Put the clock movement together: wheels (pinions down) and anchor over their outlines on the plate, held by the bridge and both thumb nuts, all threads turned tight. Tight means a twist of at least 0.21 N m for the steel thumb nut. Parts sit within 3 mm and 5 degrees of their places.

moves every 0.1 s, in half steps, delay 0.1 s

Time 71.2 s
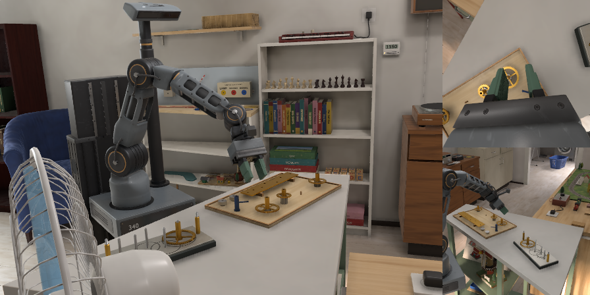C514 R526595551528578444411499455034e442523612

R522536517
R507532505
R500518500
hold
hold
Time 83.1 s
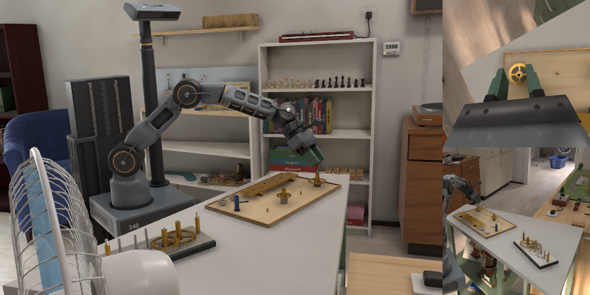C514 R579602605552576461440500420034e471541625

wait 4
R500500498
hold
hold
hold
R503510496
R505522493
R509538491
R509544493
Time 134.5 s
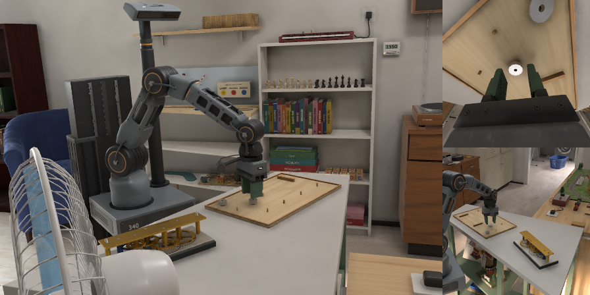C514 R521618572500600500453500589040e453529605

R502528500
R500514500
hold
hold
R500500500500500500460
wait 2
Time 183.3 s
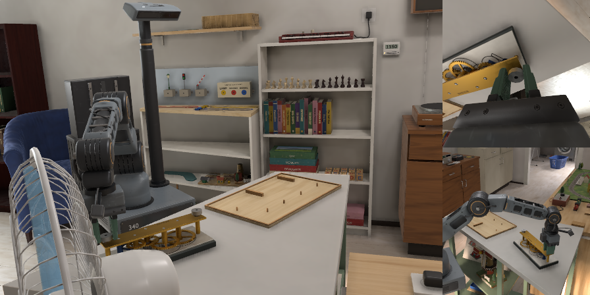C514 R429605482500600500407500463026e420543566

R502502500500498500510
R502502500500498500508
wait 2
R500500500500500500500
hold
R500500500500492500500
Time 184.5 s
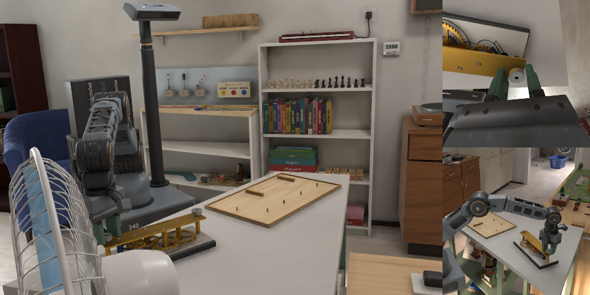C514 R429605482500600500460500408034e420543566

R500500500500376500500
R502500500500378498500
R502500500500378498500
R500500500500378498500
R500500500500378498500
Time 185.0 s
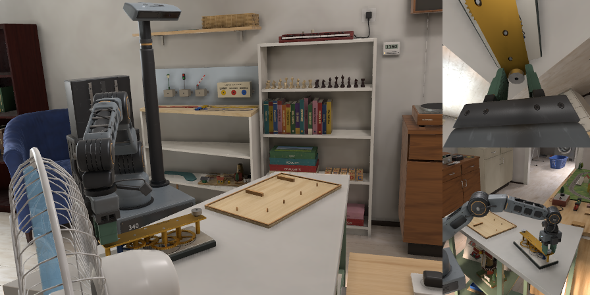C514 R429605482500600500564500423034e420543566

R500500500500378498500
R500500500498378498500
R500500500498378498500
R498500500500376500500
R498500500500376500500
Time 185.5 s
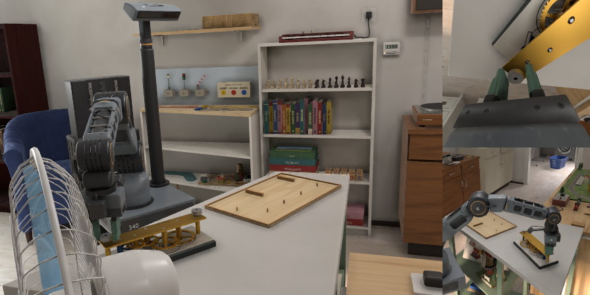C514 R429605482500600500597500523034e420543566

R500500500500378498500
R500500502500378498500
R500502500500378500500
R500500500500378500500
R500500500500378498500
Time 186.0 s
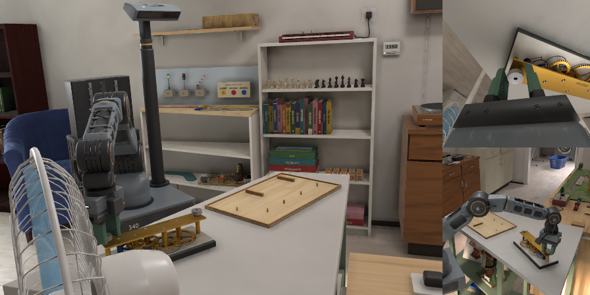C514 R429605482500600500523500597034e420543566

R500500500500378498500
R500500500498376498500
R500500500498376498500
R500500502500378498500
R500500500500378500500
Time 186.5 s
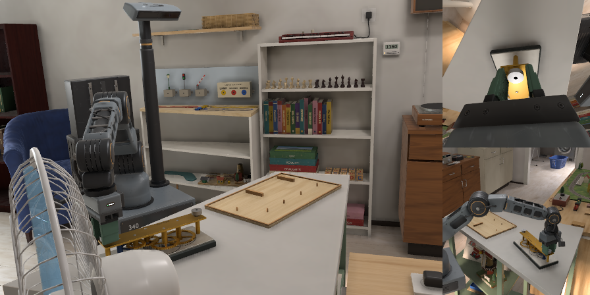C514 R429605482500600500423500564034e420543566

R500500500500386500487
R500500500500426500500
R500500500500470498500
hold
hold
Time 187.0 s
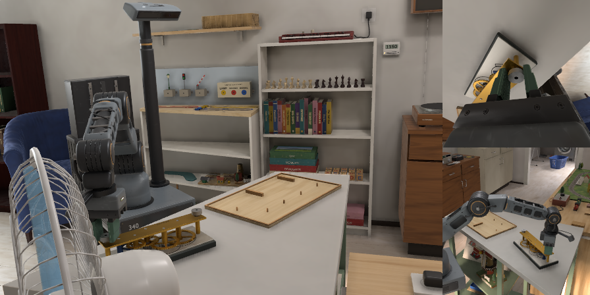C514 R429605482500600500401500514027e420543566

hold
R500500500500510500492
R500500500500550502500
R500500500500594502500
R500500500500618502500
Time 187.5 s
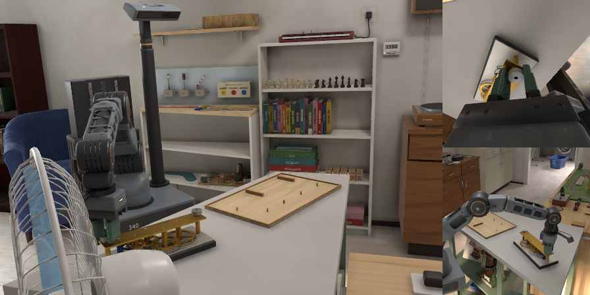C514 R429605482500600500411500546026e420543566

R500500500500622502500
R498500502502622502500
R498500502502622502500
R498500502502624502500
R498500502502624502500
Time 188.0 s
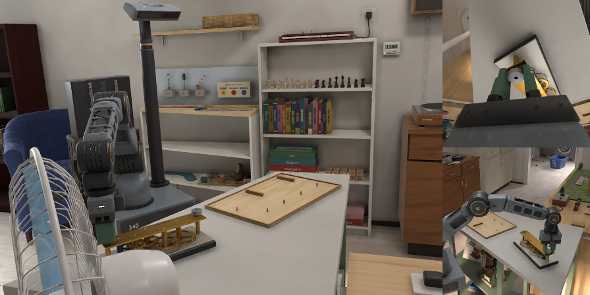C514 R429605482501600499502501600026e420543566

R497500504502624502500
R497500504502622502500
R497500504504622503500
R497500506504622501500
R499500506502622500500
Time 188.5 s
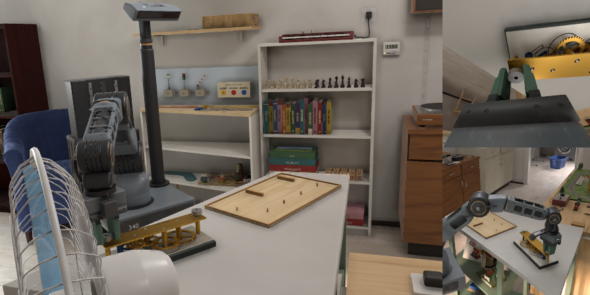C514 R429605482500600499590500543026e420543566

R499500506502622502500
R499500506502624500500
R499500506502624500500
R501500506502624500500
R501498506502622500500
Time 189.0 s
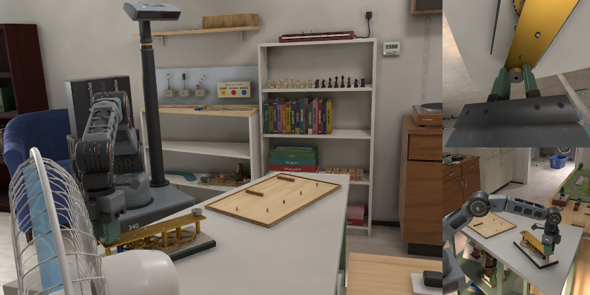C514 R428605482500600499579499438026e420543566

R501498506502622500500
R501498504502622500500
R501498504502622500500
R503498504502622500500
R503498504502622500500
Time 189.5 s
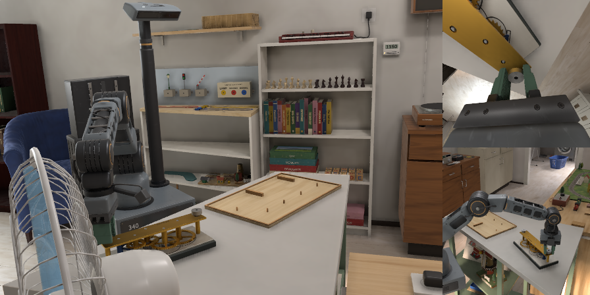C514 R428605482500600499480499402026e420542566

R504498503502622500500
R504498503502624500500
R502498502502616500500
R502498502502574500500
hold
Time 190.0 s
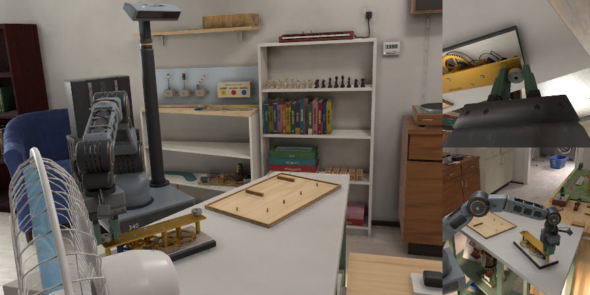C514 R428605482500600499408500461026e420542566

R502498500
R502498500500500500500
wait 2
R500498500500500500510
R500498500500500500508
hold
R502498500
hold
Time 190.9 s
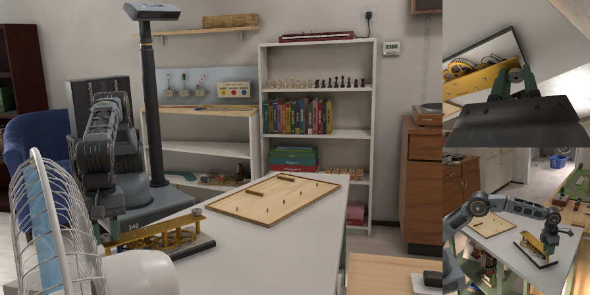C514 R429605482500600500407500463033e420543566

hold
R500500500500492500500
R500500500500450500500
R500500500500406498500
R500500500500382498500
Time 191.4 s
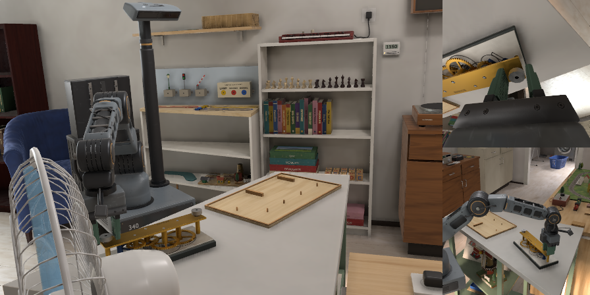C514 R429605482500600500418500442034e420543566

R500500500500378498500
R500500500500378500500
R500500500500378500500
R500500502500378498500
R500500502500376498500
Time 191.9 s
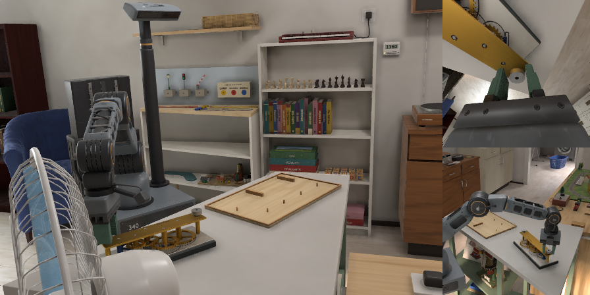C514 R429605482500600500503500400034e420543566

R500500500500378498500
R500500498500378498500
R500500500500378498500
R498500500500378500500
R500500500498378500500
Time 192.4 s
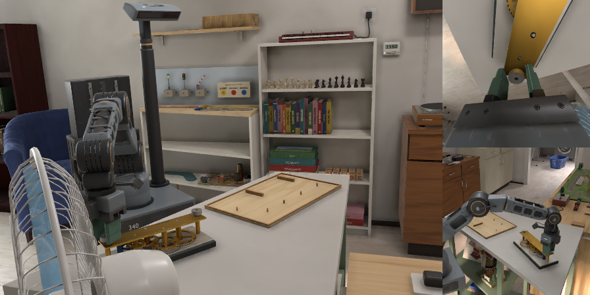C514 R429605482500600500595500468034e420543566

R500500500500376498500
R500500500500378498500
R500500500500378498500
R500500500500378498500
R500500500500378500500
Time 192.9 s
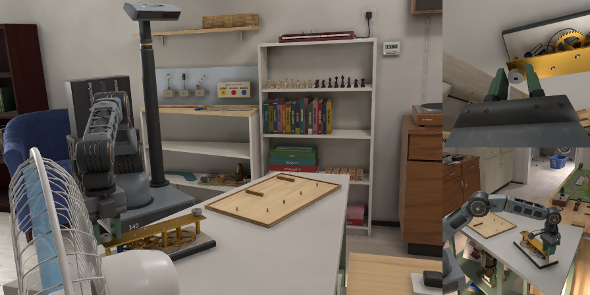C514 R429605482500600500571500571034e420543566

R500500500498378500500
R500500500500376498500
R500500500500376498500
R500500500500378498500
R500500502498378498500
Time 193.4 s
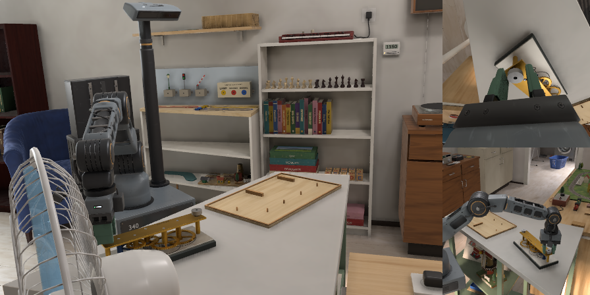C514 R429605482500600500468500595034e420543566

R500500500498378500500
R500500500500378500500
R500498500500386500486
R500500500500426498500
hold
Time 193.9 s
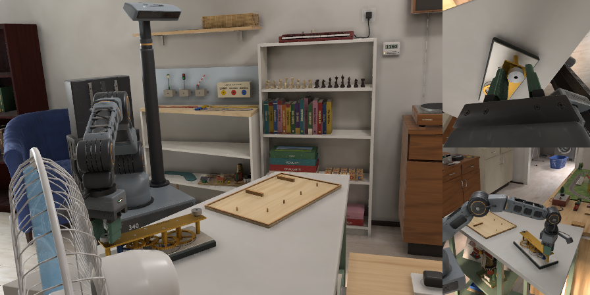C514 R429605482500600500402500520034e420543566

R500500500500496500500
hold
hold
R500500500500508500492
R500500500500548500500
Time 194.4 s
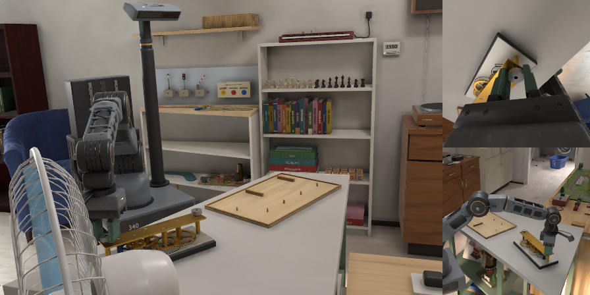C514 R429605482500600500401500515026e420543566

R500500500500594502500
R500500500500618502500
R500500500502622502500
R498500500502622502500
R498500502502622502500
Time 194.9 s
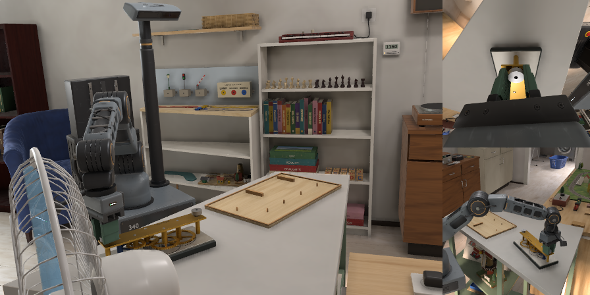C514 R429605482500600499440501580026e420543566

R498500502502622502500
R496500501502624502500
R496500503502624502500
R496498503502622502500
R497498506502622502500
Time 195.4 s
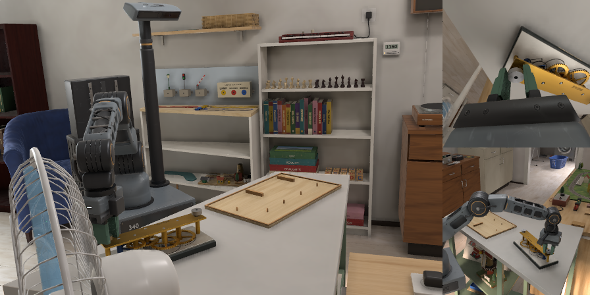C514 R429605482501600499554501584026e420543566

R497498506502622502500
R497498506502624502500
R499498506502624500500
R499498506502624500500
R499498506502622500500
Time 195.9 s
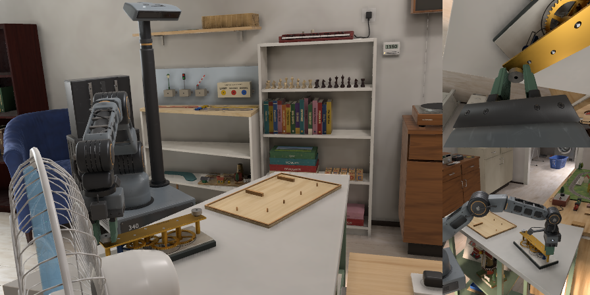C514 R429605482500600499599500489026e420543566

R501498506502622500500
R501498506504622501500
R501498506504622501500
R501498506502622500500
R503498504502622500500
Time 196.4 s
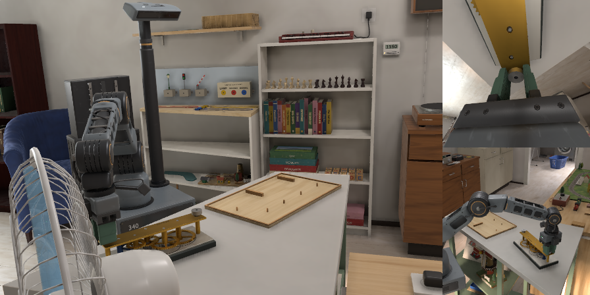C514 R428605482500600499535499406026e420543566

R503498504502622502500
R503498504502624502500
R504498503502624500500
R504498503500622500500
R504498503500614500500
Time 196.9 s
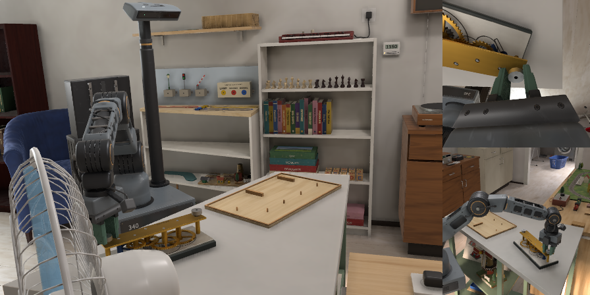C514 R428605482500600500432500427026e420543566

R502498500500574500500
R502498500
hold
R502498500500500500500
hold
R500498500500500500510
R500498500500500500508
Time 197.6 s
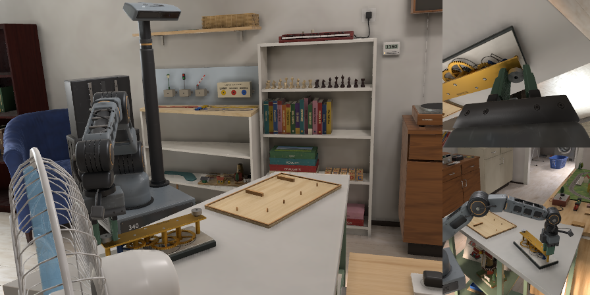C514 R428605482500600500407500463026e420542566

hold
hold
R500500500500492500500
R500500500500450500500
R500500500500406500500
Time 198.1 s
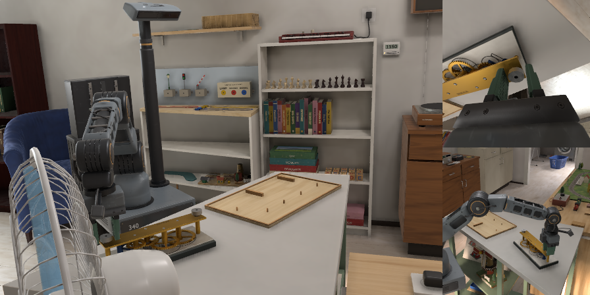C514 R429605482500600499409500458034e420542566

R500500500500382500500
R500500500500378498500
R500500500500378498500
R502500500500378498500
R502500500500376500500
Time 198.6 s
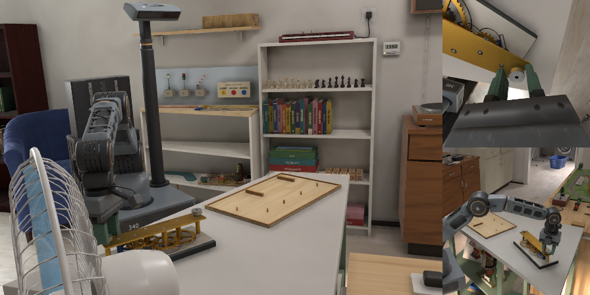C514 R428605482500600500492500400034e420543566

R502500500500378500500
R500500500500378498500
R500500500500376498500
R500500500500376498500
R500500502500378498500
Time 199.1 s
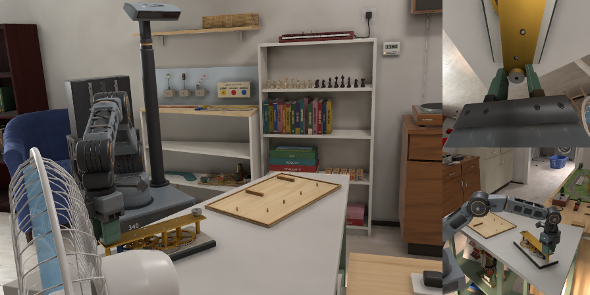C514 R429605482500600500586500449034e420543566

R500500500500378498500
R500500500498378500500
R500500500498378500500
R500500500500378498500
R500500500500378498500
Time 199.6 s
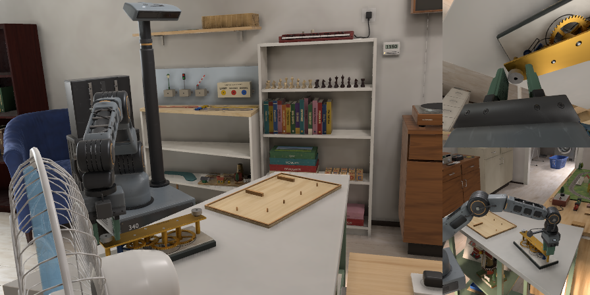C514 R429605482500600500585500553034e420543566

R500500500500376500500
R500498500500376500500
R500500500500378498500
R500502500500378498500
R500500500500378498500
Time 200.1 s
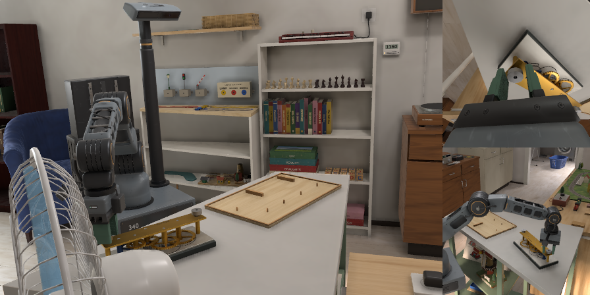C514 R429605482500600500490500599034e420543566

R500500500500378498500
R500500500498378498500
R500500500498376498500
R500498500498386500486
R500500500500426500500
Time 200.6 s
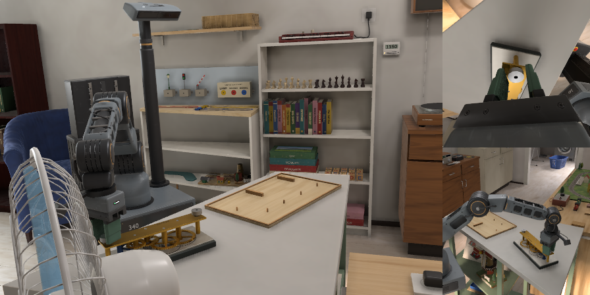C514 R429605482500600500407500536034e420543566

hold
hold
R500500500500500500500
hold
R500500500500508500500
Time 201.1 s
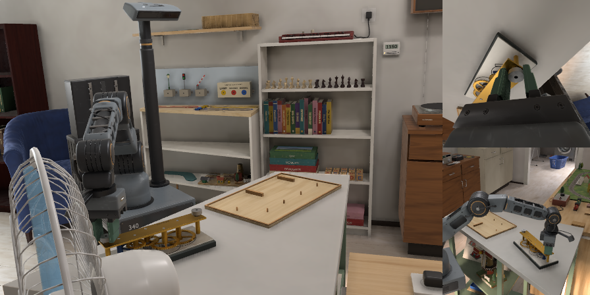C514 R429605482500600500401500514027e420543566

R500500500500550500492
R500500500500594502500
R500500500500618502500
R500500500500622502500
R498500500502622502500
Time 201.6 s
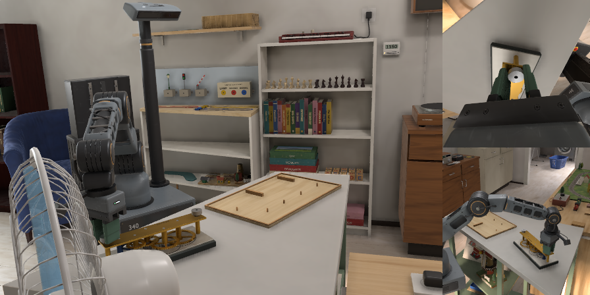C514 R429605482500600500431501573026e420543566

R498500502502622502500
R498500502502624502500
R496500501502624502500
R496500503502624502500
R497498504502622502500
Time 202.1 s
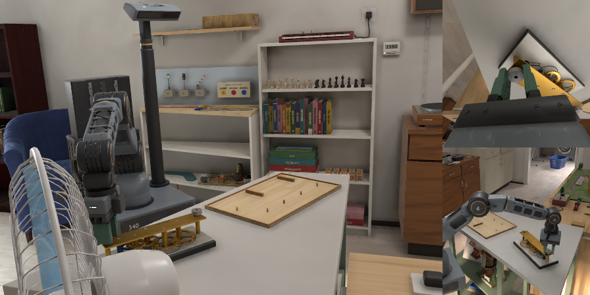C514 R429605482501600499534501594026e420543566

R497498506502622502500
R497498506502622502500
R497498506502624502500
R499498506502624502500
R499498506502622500500
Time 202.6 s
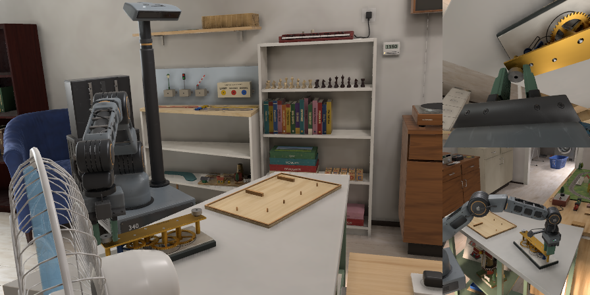C514 R429605482500600499599500511026e420543566

R499498506502622500500
R501498506502622500500
R501498506502624500500
R501498506502622500500
R501498506502622500500
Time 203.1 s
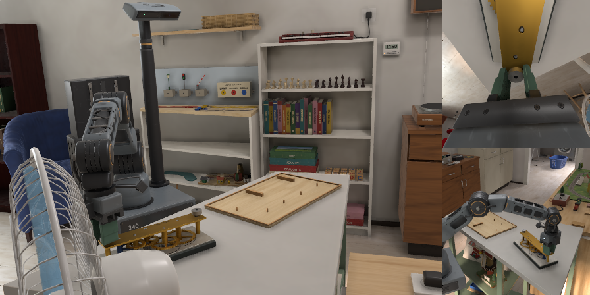C514 R428605482500600499554499416026e420542566

R503498504502622500500
R503498504502622500500
R503498504502624500500
R504498503502622500500
R504498503502622500500
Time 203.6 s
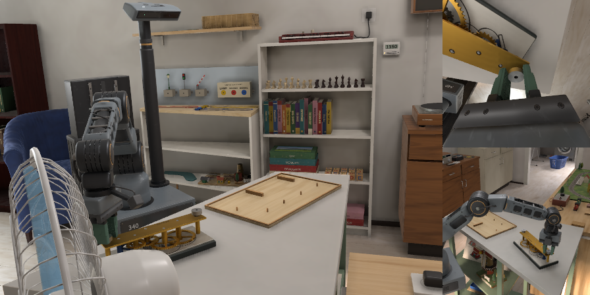C514 R428605482500600499449499414026e420542566

R504498503502614500500
R502498500500574500500
R502498500500530500500
hold
hold
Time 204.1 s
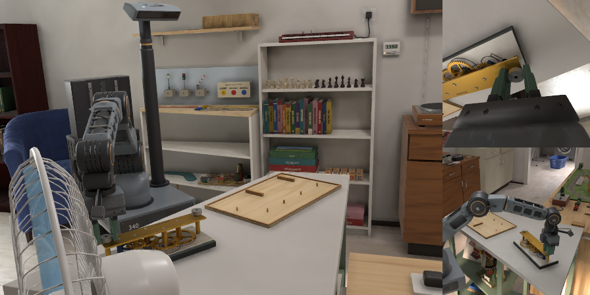C514 R428605482500600500407500463026e420543566

R500498500500500500510
R500498500500500500508
hold
hold
hold
hold
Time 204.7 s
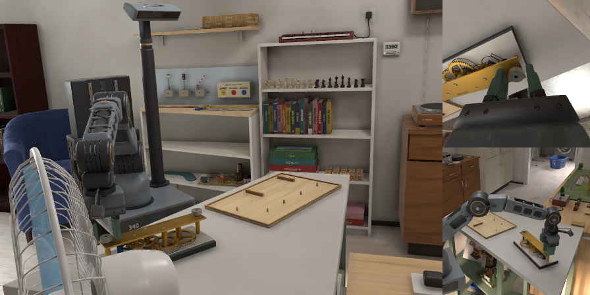C514 R429605482500600500407500463034e420542566

R500500500500492500500
R500500500500456500500
R500500500500416498500
R502500500500396498500
R502500500500392500500
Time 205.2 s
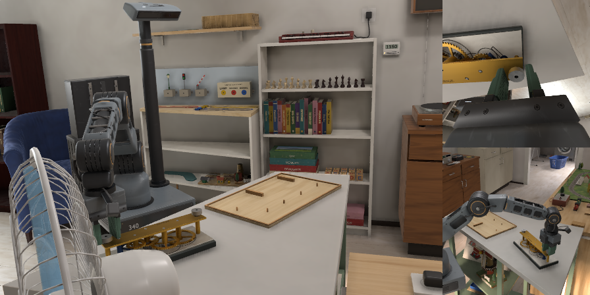C514 R429605482500600500436500423034e420543566

R502500500500392500500
R500500500500392498500
R500500500500392498500
R500502500500390498500
R500502500500390500500
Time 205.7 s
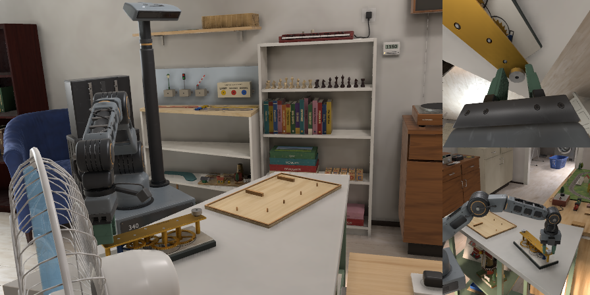C514 R429605482500600500528500404034e420543566

R500500500500392500500
R500498502500392498500
R500500500500392498500
R500500500500392498500
R500500500500392498500
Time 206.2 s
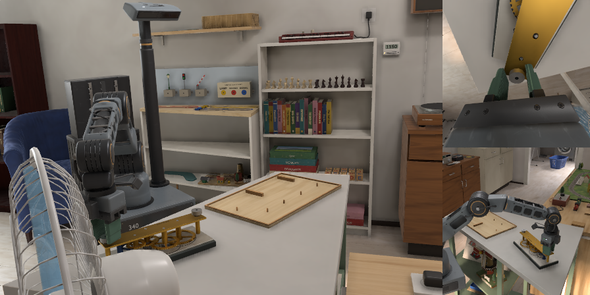C514 R429605482500600500595500470034e420543566

R500500500500392498500
R500500500498398500465
R500500500498434500500
R500500500500474500500
hold
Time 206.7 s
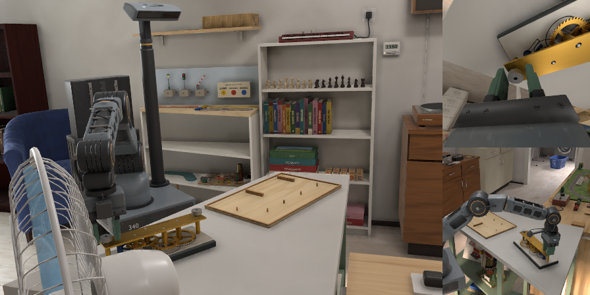C514 R428605482500600500593500537027e420543566

hold
hold
R502500500500508500500
R502500500500542500500
R502500500500578500500
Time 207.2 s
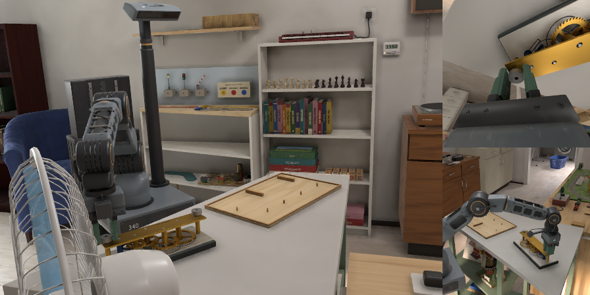C514 R429605482500600500596500526026e420543566

R502500500500598500500
R500500500500602502500
R500500500500602502500
R500500500502602502500
R500500500502604502500
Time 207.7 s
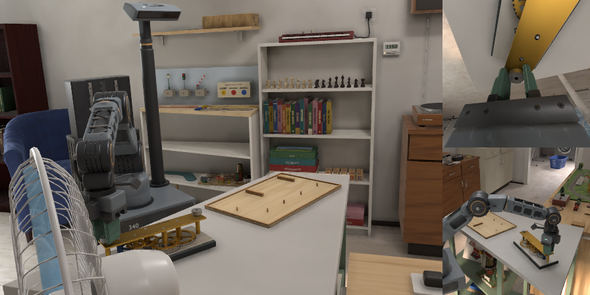C514 R429605482500600500580499440026e420543566

R500500500500602502500
R498500502500602502500
R498500502502600502500
R498500502502590500500
R498500502502574500500
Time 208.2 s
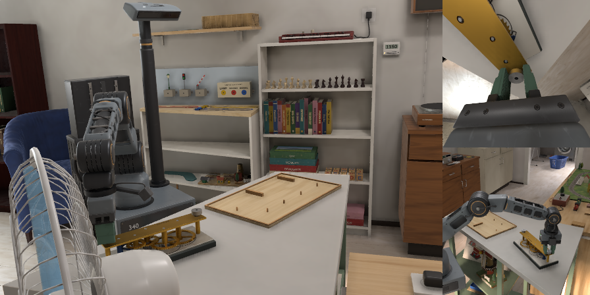C514 R429605482500600499504499400026e420543566

R497500504502558502500
R497500504502546502500
R497500504502536500500
R497500504500528500500
R497500504502518500500
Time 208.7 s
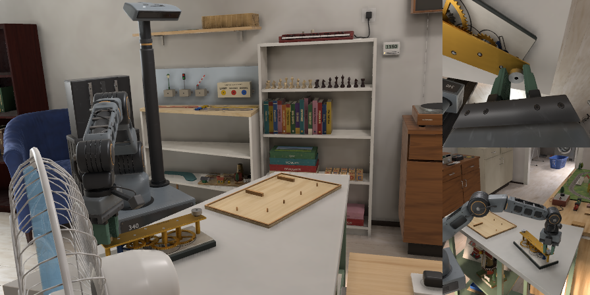C514 R429605482500600499466499406026e420543566

hold
R499500504
hold
R499500504500502500500
R499500504500508500500
R499500504502514500500
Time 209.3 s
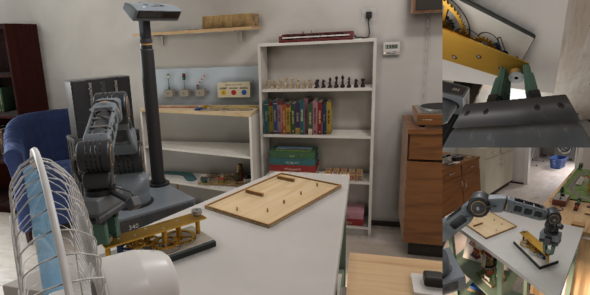C514 R429605482500600499461499408027e420543566

R499500504502512500500
hold
hold
R499500504502508500500
R499500504502514500500
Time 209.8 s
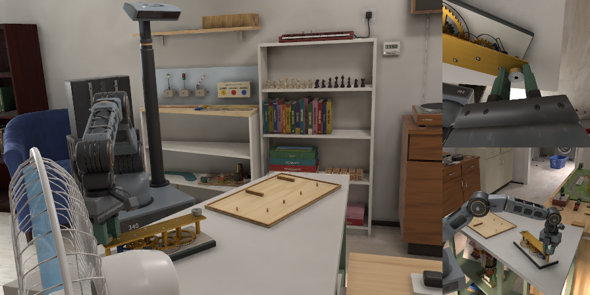C514 R429605482500600500455500411027e420543566

R501500504500516500500
R502500502500516500500
hold
hold
hold
